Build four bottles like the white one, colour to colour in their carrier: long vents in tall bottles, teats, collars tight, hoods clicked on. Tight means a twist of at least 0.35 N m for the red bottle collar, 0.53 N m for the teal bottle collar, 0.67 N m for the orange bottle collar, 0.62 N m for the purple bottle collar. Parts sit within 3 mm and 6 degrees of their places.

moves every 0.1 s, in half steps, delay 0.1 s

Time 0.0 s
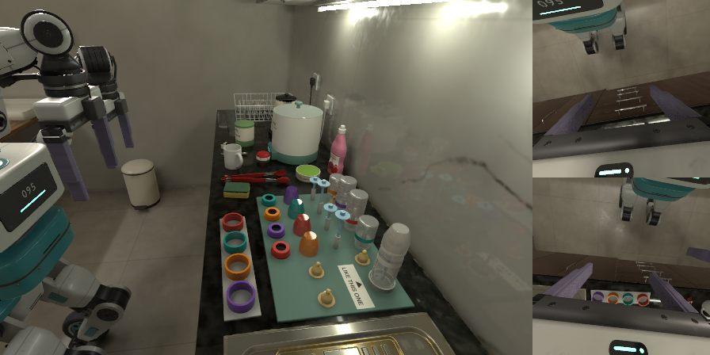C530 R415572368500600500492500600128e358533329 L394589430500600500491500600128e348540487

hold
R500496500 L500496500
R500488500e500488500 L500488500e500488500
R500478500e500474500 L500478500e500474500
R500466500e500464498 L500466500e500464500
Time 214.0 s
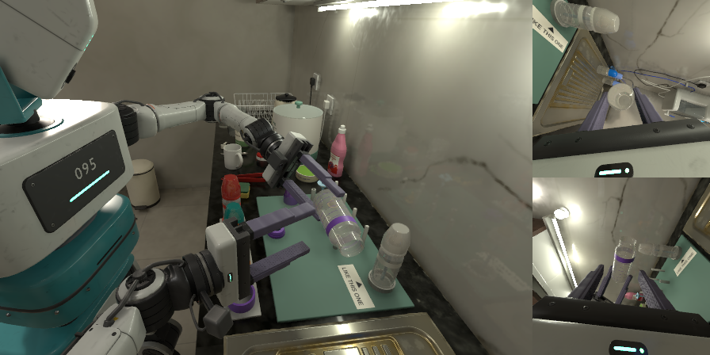C530 R521576340585500553500600500078e442565233 L535577355558525422546412506055e457565472

hold
hold
hold
R510500507
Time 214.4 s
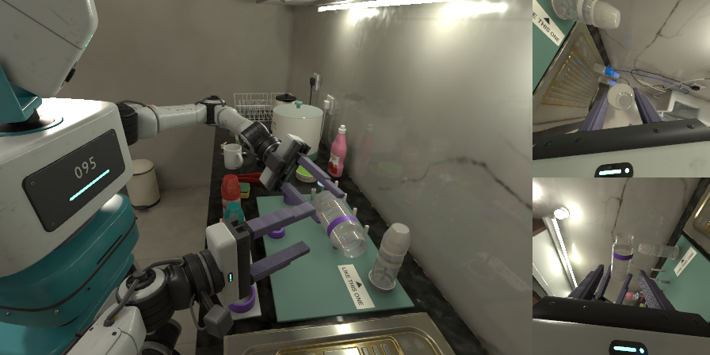C530 R521576340585500553500600500078e442565233 L535577354558523422547412509055e457565472

R522500514 L500500500499498502500
R536502523
R547502528 L500500500500500500500
R550502531
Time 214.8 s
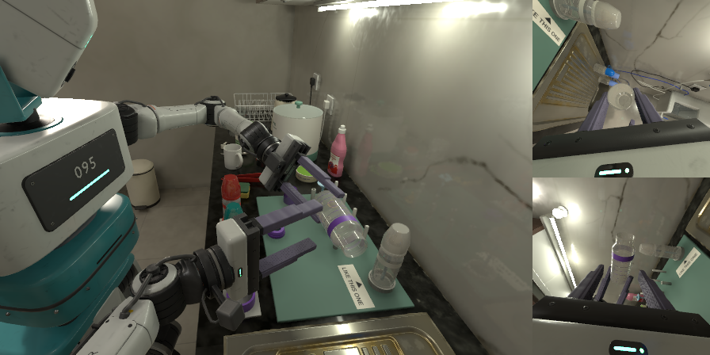C530 R527576343585500553500600500078e448566238 L535577355559524423547412509055e457566471

R546500529
R536500523498502499500
R524500515
R512500508
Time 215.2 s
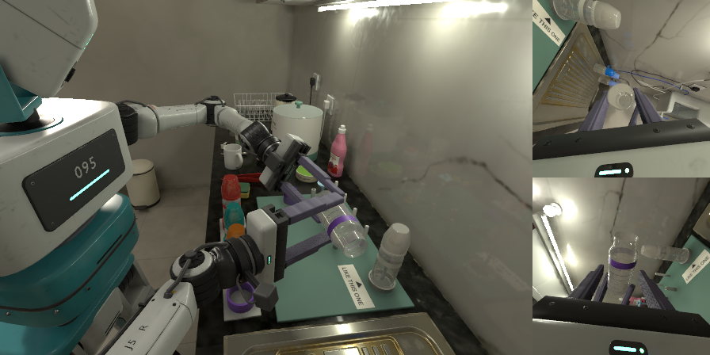C530 R537576349585500553501600499078e454566244 L535577355559524422547412509055e457566471

hold
hold
R500500500500500500470
hold
hold
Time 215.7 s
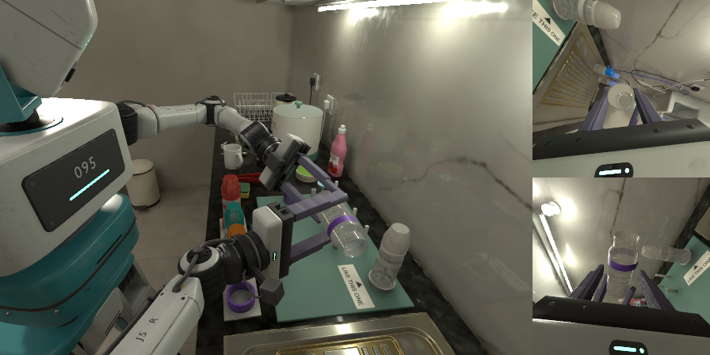C530 R538576350585500553500600499078e454566244 L535577355559524422547412509055e457566471

hold
hold
hold
L500498500500500500520
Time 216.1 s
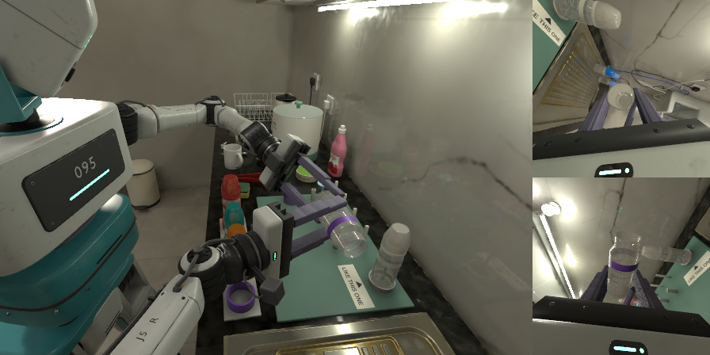C530 R538576350585500553501600499054e454566244 L535577355559524423547412509055e457566471

hold
hold
hold
L499502502
L495502515
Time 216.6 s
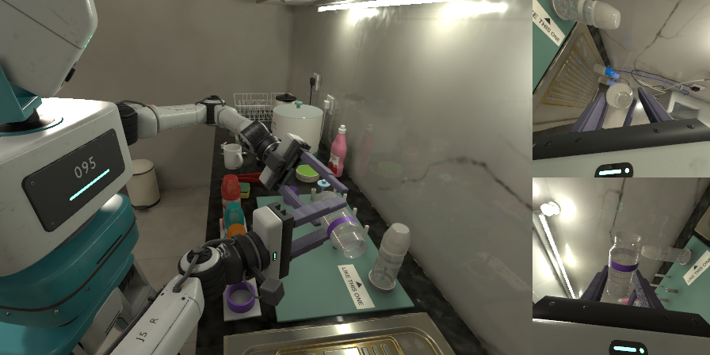C530 R538576350585500553500600499054e454566244 L535576355559524422547412509075e457565472

L492502532502500501500
L489500548507504499500
L490500561514508498497
R494504499496496498500 L494502561521512496500
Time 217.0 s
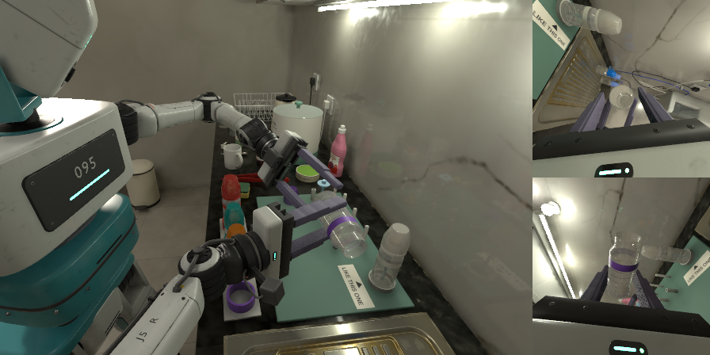C530 R538576350585500553500600499054e454566244 L533577363557526422547412505075e450560477

R487508501492494494500e493494490 L496506553528518497500
R477516503484490486500e489500486 L502514545532520497500
R469522506478486481492e484508482 L506518545530520496485
R463528503477484479500e480514480 L510522546530520496500
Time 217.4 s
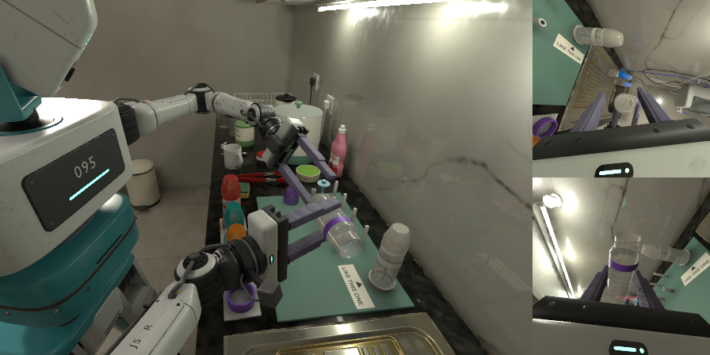C530 R534579350581499558508599490054e452567242 L533579375549541423543412481061e447557479

R461528504475482478500 L512524547530520496492
R461528504475482478490 L512522547531520494500
R463528505475482478500 L513522550531518494492
R463528503475482478500 L513522550532518497500
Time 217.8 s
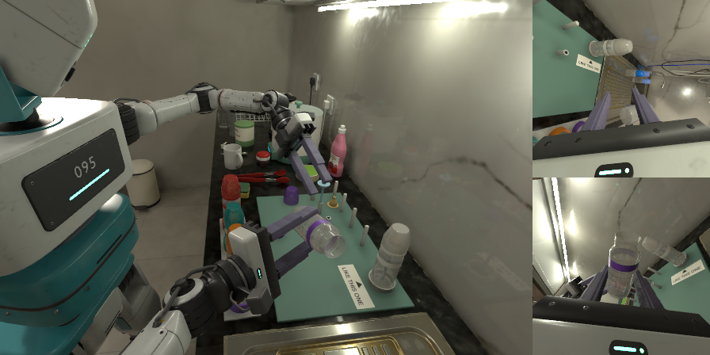C530 R525585351573498568526593474054e447569237 L536584385539557427535418455041e450557477

R462528502474482480500 L513522550532518497493
R461528504474484480500 L513522550530518496500
R461528504475484478500 L515522550530518496496
R461530504475482478500 L514522552530518496500e520484485
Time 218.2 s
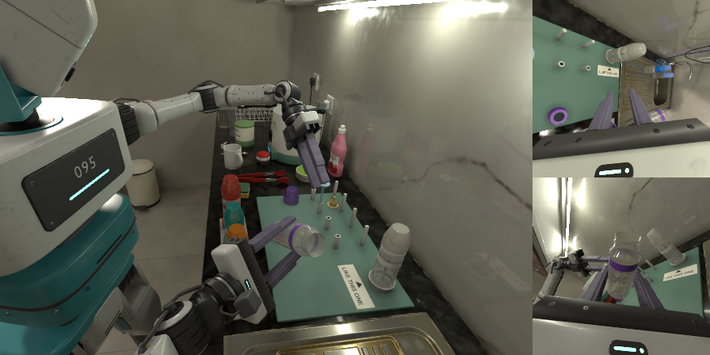C530 R517591352564501577545581461054e443571234 L539589396531572437525430433030e454555474

R462530502474482480500 L514522552530518496500e517484486
R462528502475482478500e487498490 L514520552531518494500e518484484
R462530502475482478500e487500490 L514520552533518495500
R462530502474484480500e487500490 L516520553532518497500
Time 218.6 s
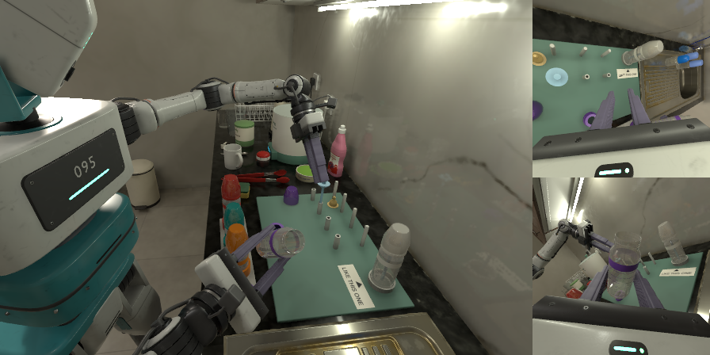C530 R508598353553507584563563454054e439571231 L542593408526584452512448416030e458551471

R462530502474484480500e490500493 L516520553530518496500
R462530502475482478500e488504492 L516520553531518494500
R462530502475482478500e488506492 L516518553531518494500
R462532502474482480500e485514493 L516518551530518496500
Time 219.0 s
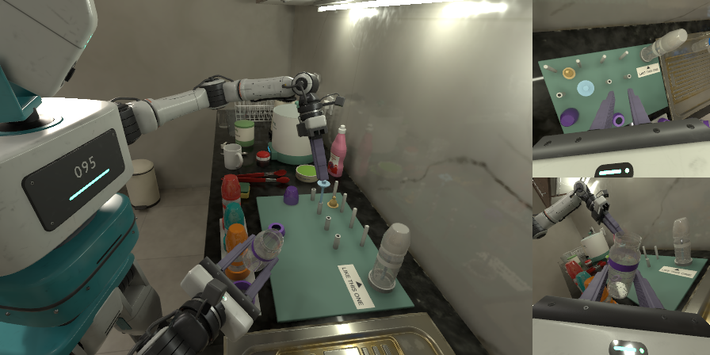C530 R500605353544516588578542453054e437572229 L545598420523592469497469405030e461550468

R462532502474484480500e478532495 L516518553530518496500
R467534500475484478500e478532495 L516518553530516496500
R473536501475482478500 L514514548528516495500
R482540501475482478500 L512512536521512496500
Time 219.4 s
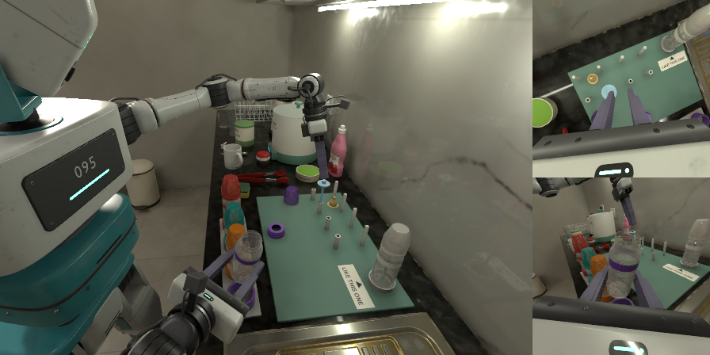C530 R492612353537527589588519458054e433577228 L549601431523596487484491402030e464548465

R491542500476484480500 L509508524514508498500
R496538500482488485500
R498528499491492491500 L501500503
R501514498
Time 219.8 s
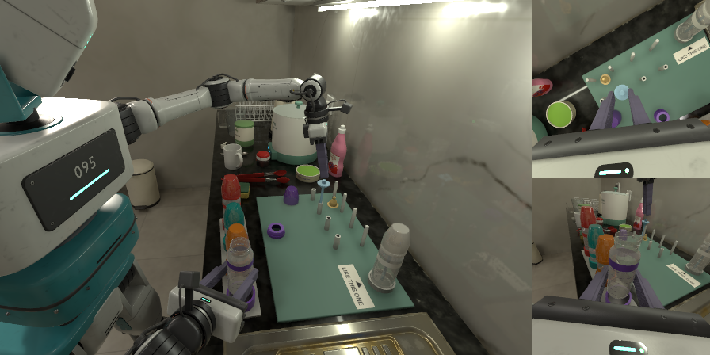C530 R490621353531536588594501466054e435578230 L550603435524597495478500402030e464548465

R501504498498500499500
R500500500
hold
hold
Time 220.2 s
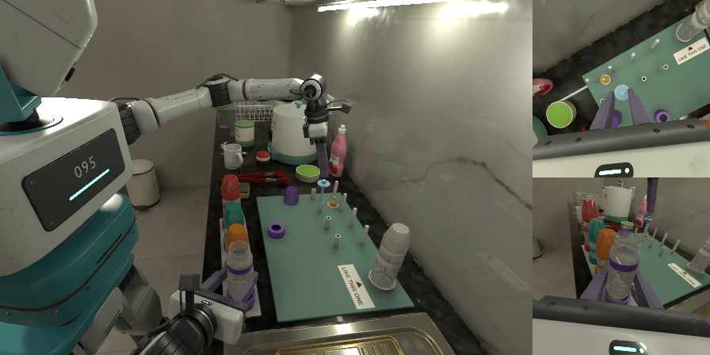C530 R490622353531537587594500467054e435578230 L550603435524597495478500402030e464548465

R500506500503500499500 L501514498
R501510498 L501528498
R501512498 L501534498
R500512500 L500530500
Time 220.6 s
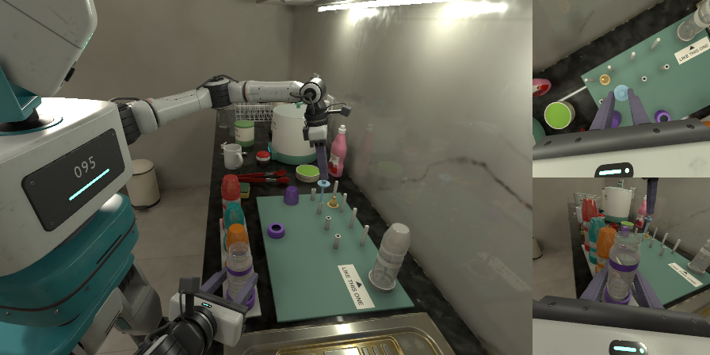C530 R490623353531536588594500467054e434580230 L550607435524597495478500402030e464550465

R500512500 L500518500
R500512500
R500520500
R500526500
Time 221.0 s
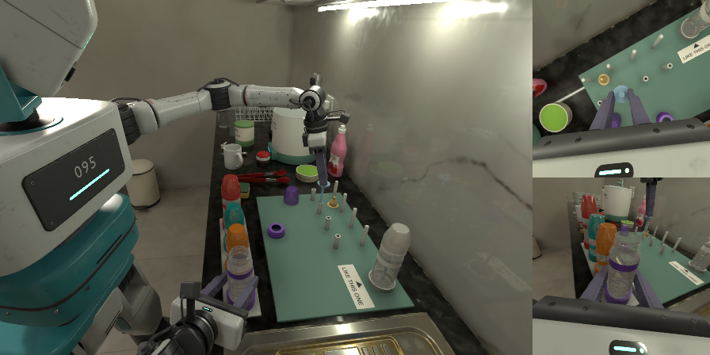C530 R490626353531536588594500467054e433583231 L550610435524597495478500402030e464551465

R499526502
R500522500
R502512501
hold
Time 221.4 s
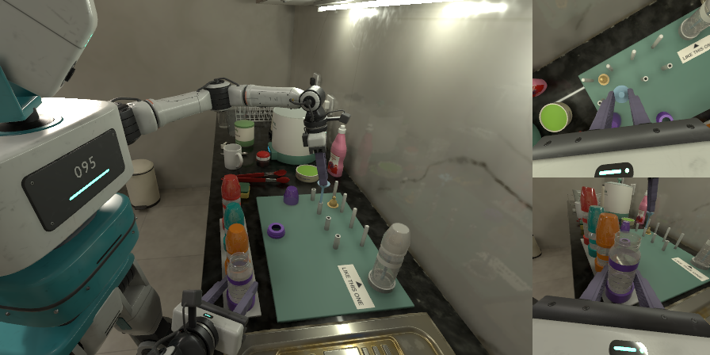C530 R490631353531536588594500467054e432587232 L550610435524597494478500402030e464551465

hold
L500500500500500500479
hold
hold
hold
